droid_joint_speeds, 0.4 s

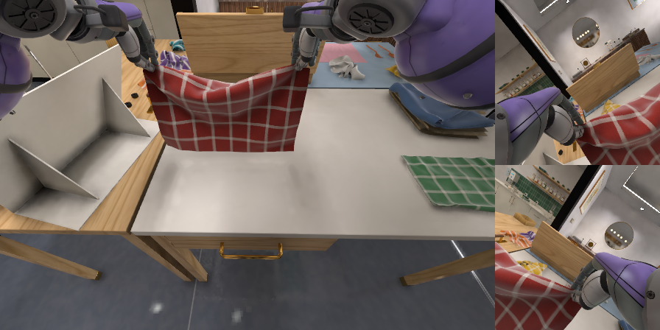R joints 113 42 -63 119 40 -89 63, 581 -104 1087, 38 2 -93, 93 5 38, 0, tips 16 44 122, 22 57 125, 4 54 124, -12 52 122. L joints 98 52 -44 120 44 -85 48, 582 195 1086, 37 -2 -93, -93 5 -37, 0, tips 15 -43 122, 21 -56 125, 4 -55 124, -12 -52 122. Torso joints 376. Base. Head 0 50. Camera 180 0 1250, 64 0 -77, 0 -100 0

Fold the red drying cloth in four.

[-0.01, 0.00, 0.00, -0.03, -0.01, 0.02, -0.02, 1.00, 0.000, 0.000, 0.000, 0.000, 0.000, 0.000, 0.000, 0.000, 0.000, 0.000, 0.000, 0.000, 0.00, 0.00, 0.00, -0.03, -0.01, 0.02, -0.02, 1.00, 0.000, 0.000, 0.000, 0.000, 0.000, 0.000, 0.000, 0.000, 0.000, 0.000, 0.000, 0.000, 0.000, 0.000, 0.000, 0.000, 0.00, 0.00]
